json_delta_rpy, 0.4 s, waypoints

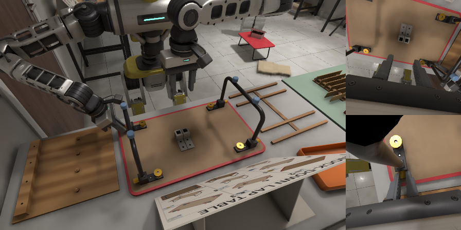R 306 -195 39, -2 42 -91, 100 6 0, 12. L 386 19 239, 0 0 -100, 6 -100 0, 45. Base. Camera 813 -124 591, -67 17 -72, 27 96 -2

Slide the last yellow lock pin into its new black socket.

{"right": {"position": {"x": 0.0, "y": 0.0, "z": 2.0}, "rotation": {"roll": 0.4, "pitch": 0.1, "yaw": 0.0}, "grip": 0.37}, "left": {"position": {"x": 1.2, "y": 0.2, "z": -8.0}, "rotation": {"roll": 0.1, "pitch": 1.6, "yaw": 10.0}, "grip": 0.62}}
